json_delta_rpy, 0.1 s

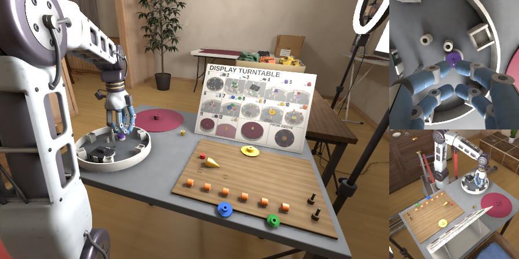R 637 246 815, 2 -5 -100, 96 28 0, 5, tips 18 -11 146, 18 10 145, -18 8 145, -18 -8 145. Base. Camera 246 -306 1168, 75 47 -48, 55 -83 5

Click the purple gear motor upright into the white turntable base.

{"arm": {"position": {"x": 5.1, "y": -14.9, "z": 11.2}, "rotation": {"roll": 0.0, "pitch": 0.0, "yaw": 4.3}, "grip": 0.18, "thumb": {"thumb_x": 0.0, "thumb_y": -1.7, "thumb_z": -0.2}, "index": {"index_x": 0.0, "index_y": 1.7, "index_z": 0.1}, "middle": {"middle_x": 0.0, "middle_y": 1.8, "middle_z": 0.2}, "ring": {"ring_x": 0.0, "ring_y": -1.8, "ring_z": 0.1}}}
